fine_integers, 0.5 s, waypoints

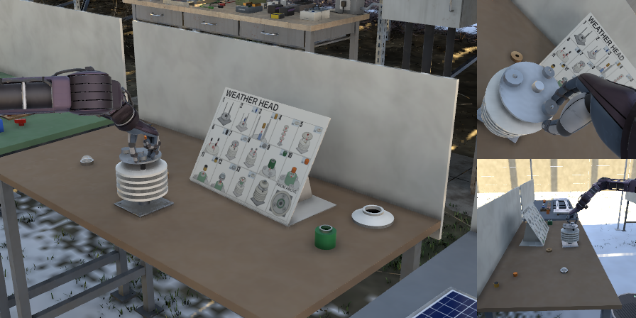R 535 -312 164, 0 -1 -100, 97 -24 0, 35, tips 12 16 104, 18 63 105, 5 63 105, -8 34 52, -18 33 47. Base. Camera -752 -1354 791, 80 47 -36, 50 -87 -1
53491,-31241,16364,24749,19293,-80,3465,1235,1579,10445,1810,6266,10534,541,6342,10498,-823,3392,5188,-1811,3330,4665,0,0,0

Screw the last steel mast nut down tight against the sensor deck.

53667,-30724,17705,24627,19455,-74,3233,1260,1627,10466,1970,6190,10570,528,6209,10523,-820,3383,5520,-1759,3219,4848,0,0,0
